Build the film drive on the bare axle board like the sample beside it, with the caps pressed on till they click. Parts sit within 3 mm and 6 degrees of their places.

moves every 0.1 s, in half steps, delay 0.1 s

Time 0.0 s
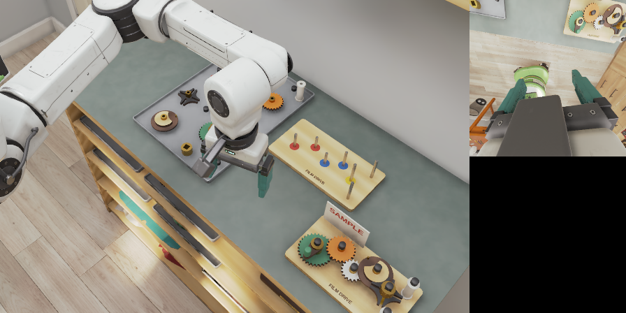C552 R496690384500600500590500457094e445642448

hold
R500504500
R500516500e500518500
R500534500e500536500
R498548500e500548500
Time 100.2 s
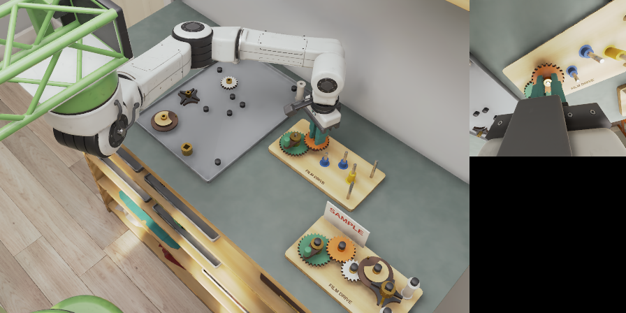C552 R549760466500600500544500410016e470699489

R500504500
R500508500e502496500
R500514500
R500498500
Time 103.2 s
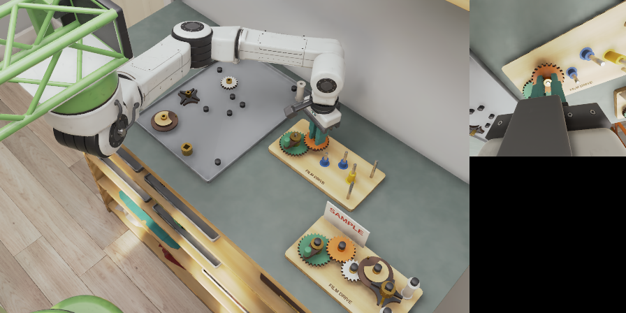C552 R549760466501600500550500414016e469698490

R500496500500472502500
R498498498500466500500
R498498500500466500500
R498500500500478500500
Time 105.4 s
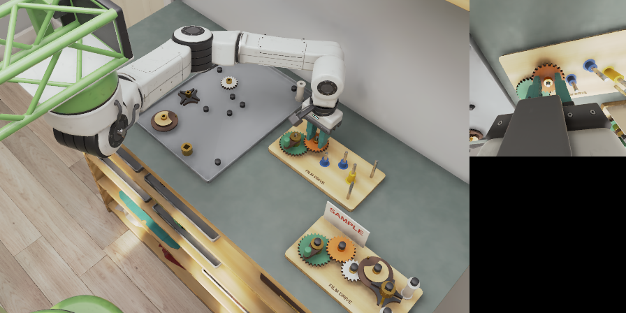C552 R549762466500600500570500429029e470701489

R493460507
R481442520
R464444537
R445460559
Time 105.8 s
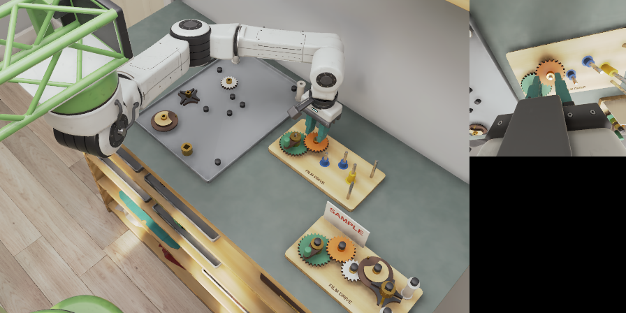C552 R546754468500600500570500429029e466696492

R431482575e419490533
R424498582e413494530
R424508582500500500500e412498524
R422512582e413504518
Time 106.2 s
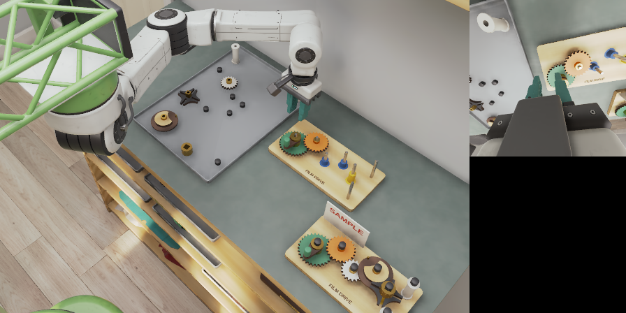C552 R532751484500600500570500429029e448695498

R422512582e417506513
R424512582e420504509
R424512582e425500506
R424512582e427500502
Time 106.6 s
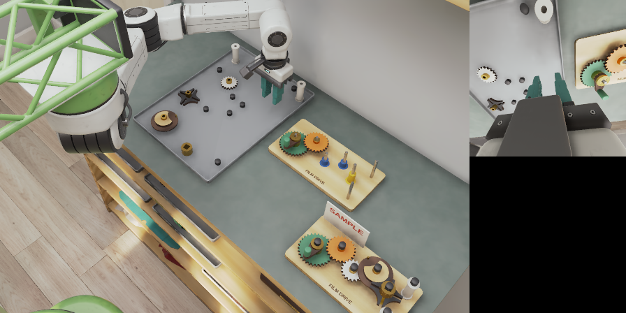C552 R516753501500600500570500429029e431695500

R424512582e432502499
R424512582e438500497
R424516580e440504494
R429518575e450504493
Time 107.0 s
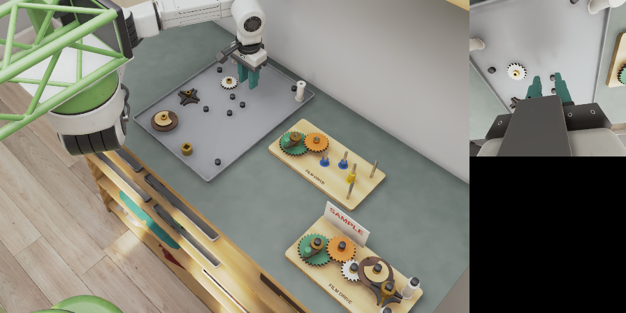C552 R500756518500600500570500429029e418696500

R443522561e463506493
R464526537e480508495
R484522516
hold
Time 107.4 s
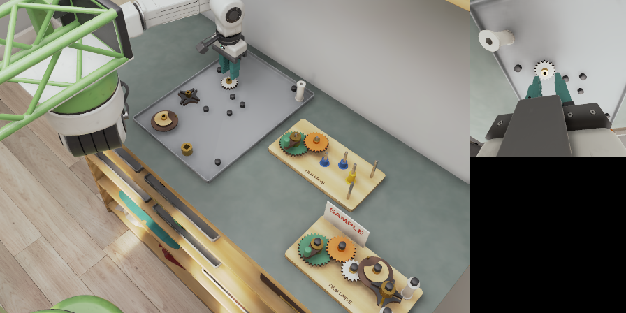C552 R489761529500600500570500429029e413698499

R500500502
hold
hold
hold
R502506500
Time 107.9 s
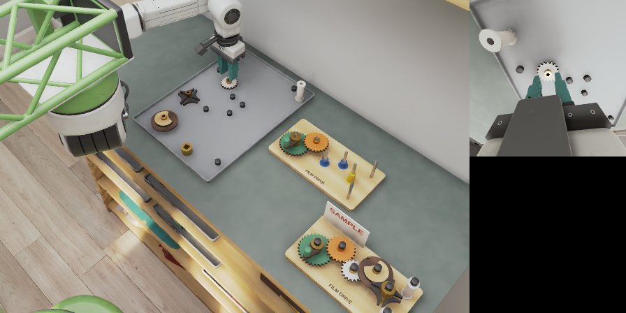C552 R489762530500600500570500429029e413698499

R502514500
R500524500
R500530502
R500528500
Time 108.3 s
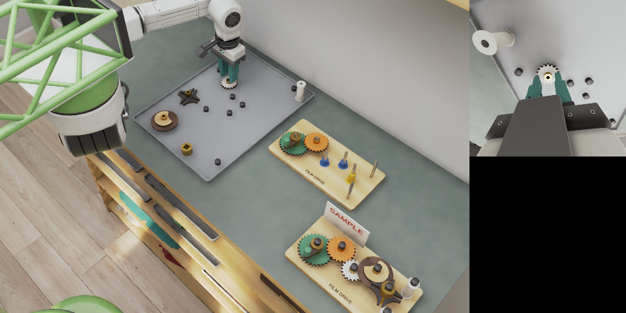C552 R489767530500600500570500429029e414700498

R500520500
R500510500
hold
hold
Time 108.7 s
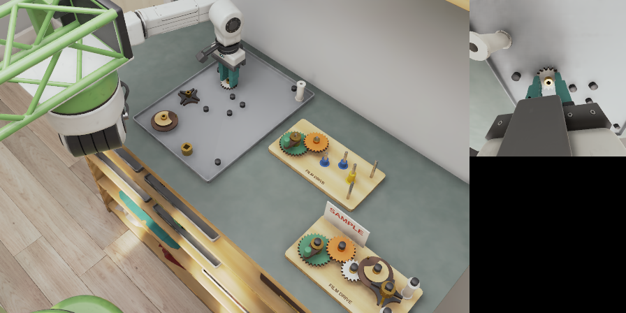C552 R489769530500600500570500429029e414702498

hold
hold
R500498500500500500471
hold
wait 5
